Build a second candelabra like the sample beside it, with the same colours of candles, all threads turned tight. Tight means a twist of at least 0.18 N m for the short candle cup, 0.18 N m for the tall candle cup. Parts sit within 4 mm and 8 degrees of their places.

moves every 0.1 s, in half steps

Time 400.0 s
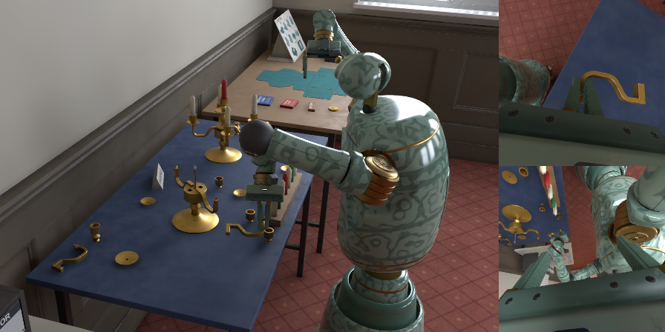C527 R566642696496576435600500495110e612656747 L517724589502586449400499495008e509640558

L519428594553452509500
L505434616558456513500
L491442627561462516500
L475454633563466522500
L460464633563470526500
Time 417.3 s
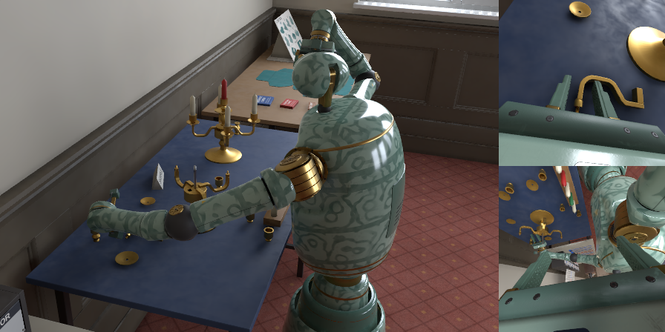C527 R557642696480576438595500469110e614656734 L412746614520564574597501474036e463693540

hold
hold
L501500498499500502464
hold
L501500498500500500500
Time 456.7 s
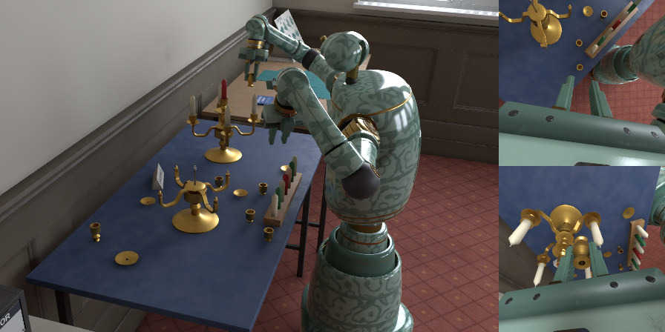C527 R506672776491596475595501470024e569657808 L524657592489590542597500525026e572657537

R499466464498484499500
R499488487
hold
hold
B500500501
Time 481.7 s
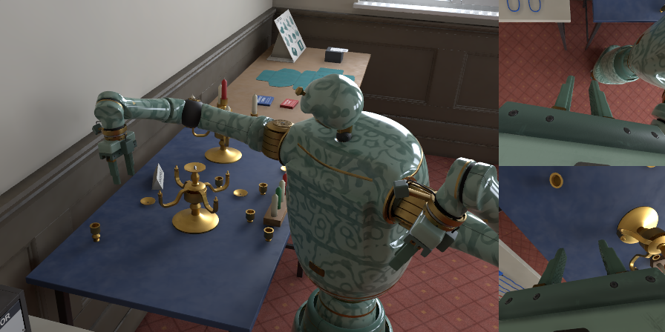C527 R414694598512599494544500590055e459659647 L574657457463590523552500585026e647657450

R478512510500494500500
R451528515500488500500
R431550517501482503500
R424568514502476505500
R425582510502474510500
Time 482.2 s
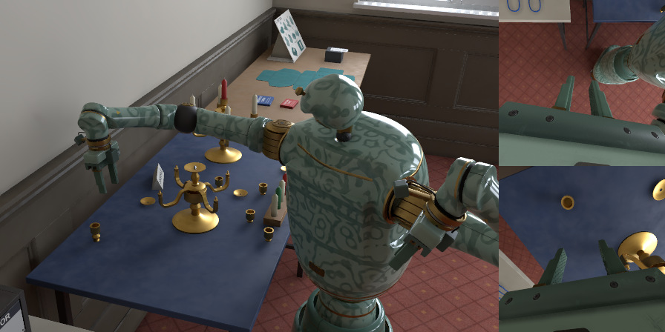C527 R399705602512599497530500595055e455661640 L574657457462590523552500585026e647657450

R432592505501474512500
R446600498503476512500
R459598493502478514500
R474582490501482513500
R484562493500488511500
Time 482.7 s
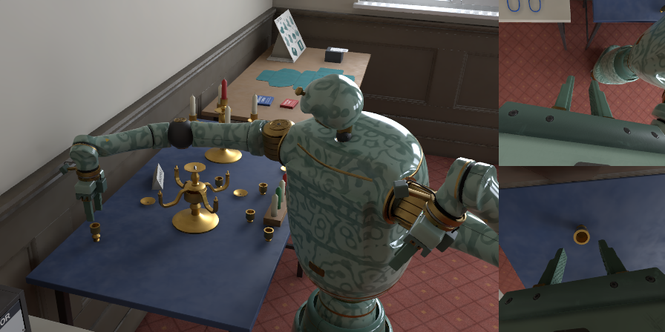C527 R388728601502600500512500599055e452670631 L574657457462590523552500585026e647657450

R492534494501494507500
R496512498
hold
hold
R502524505498500499500
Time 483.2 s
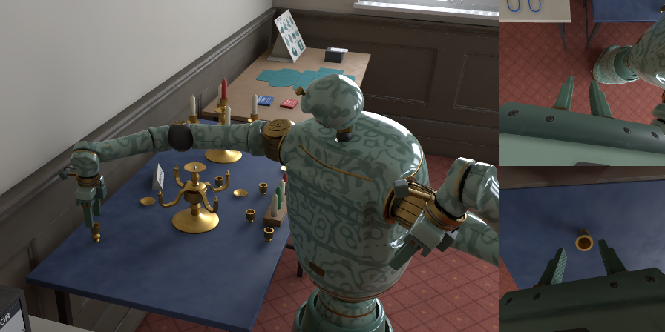C527 R387732600500600500510500599055e453672631 L574657457462590523552500585026e647657450

R505548509
R503552508498500499500
R501536503
R502516501
R502504501
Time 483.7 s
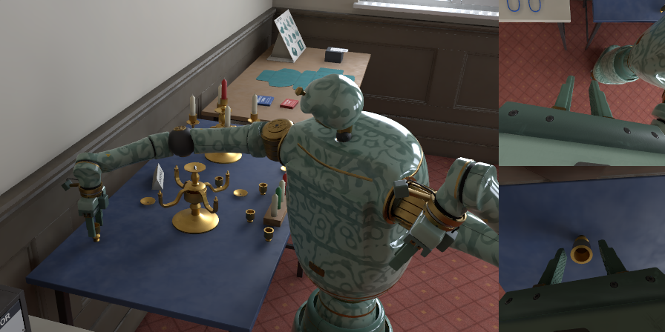C527 R388741601500600499510501599055e453677630 L574657457463590523552500585026e647657450

hold
R500500500500500500460
R500500500500500500460
R500498500500500500466
hold
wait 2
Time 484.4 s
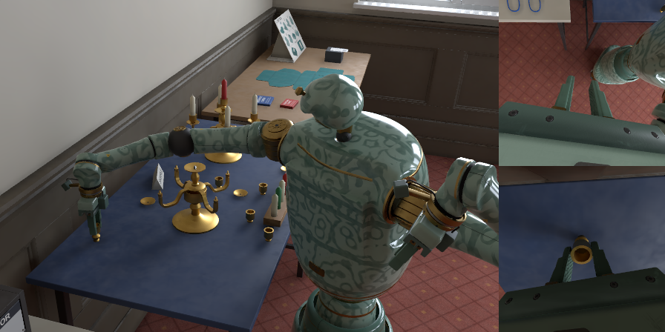C527 R388741601500600499510501599031e453677630 L574657457463590523552500585026e647657450

R500470500
R500442500
R502420501
R506418505499496502500
R528448530500480509500
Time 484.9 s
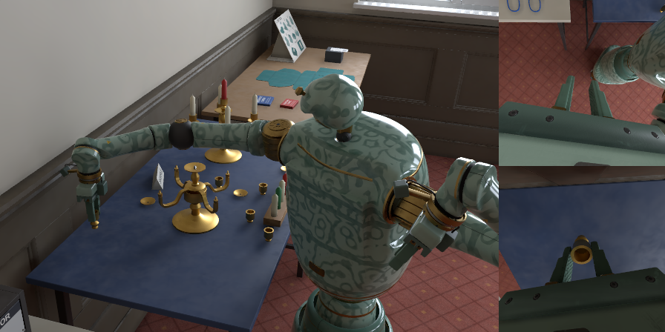C527 R388727602500600499509501600031e453670633 L574657457463590523552500585026e647657450

R554484561502460516500
R575508582498444519500
R586512587495432520500
R589500584492428518500
R588484577491426516500
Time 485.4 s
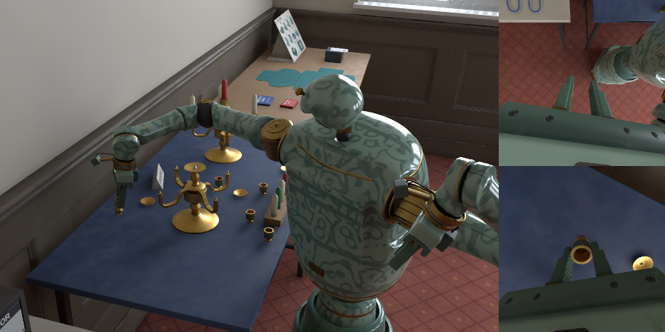C527 R406726620484598493460500592031e473664665 L574657457463590523552500585026e647657450

R583468568490424513500
R580454560489424510500e600456560
R576438554490424507500e591466546
R573428546492422503500e577474533
R569420536496422500500e559472520
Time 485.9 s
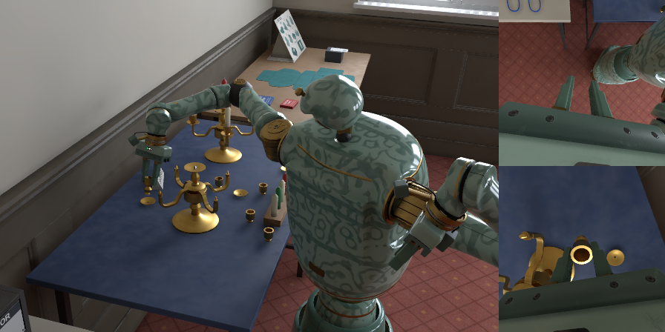C527 R426714635486596475412500547031e498653680 L574657457462590523552500585026e647657450

R567414530500422500500e545468512
R566414523504422500500e533462504
R565416516507422499500e525456498
R563422506511424500500e520454494
R559430500516426503500e519452491
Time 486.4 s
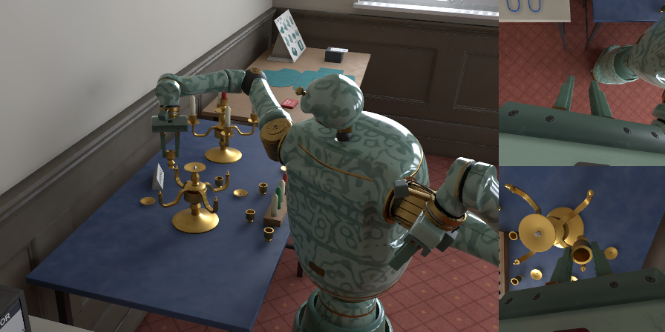C527 R444693640504597477402499479031e508643682 L574657457463590523552500585026e647657450

R558442493518426508500e522454490
R557456486519426511500e527460493
R555472481519432515500e530472496
R547488479519442515500
R528496486511464509500
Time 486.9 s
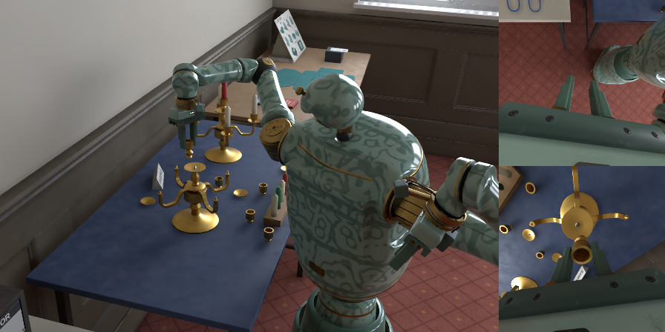C527 R458683636501600498432499427031e515634680 L574657457463590523552500585026e647656450

hold
hold
R500498500500500500500
R503500499
R510514492499500502500
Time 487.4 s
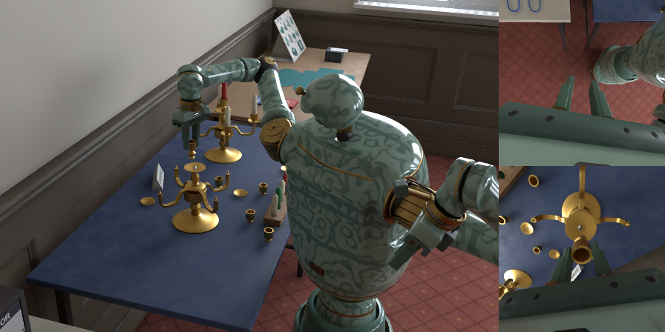C527 R459683636500600500437499422031e516633680 L574657457463590523552500585026e647656450

R516528483499500502500
R513526486
R508518493
R503514497
R503510499
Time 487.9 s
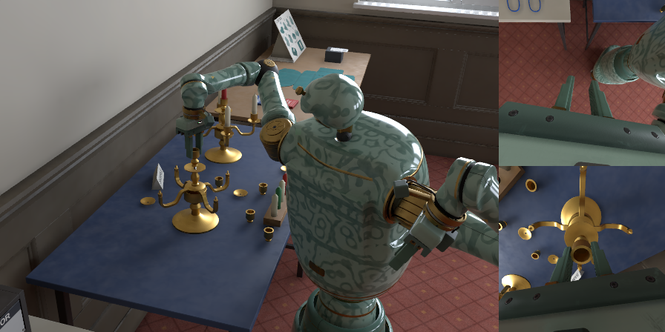C527 R462689633499600499437499422031e516636681 L574657457463590523552500585026e647656450

R500506500
hold
hold
R500498500499500502500
hold
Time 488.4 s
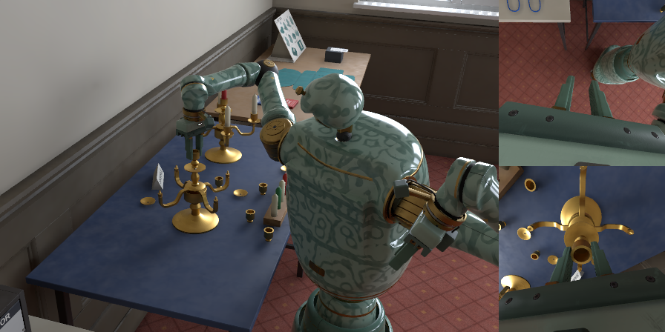C527 R462690633499600499437499422031e516636681 L574657457462590523552500585026e647656450

hold
R500502500
R500504500500508500500
R502504501500550500500e498512504
R500502500500594500500
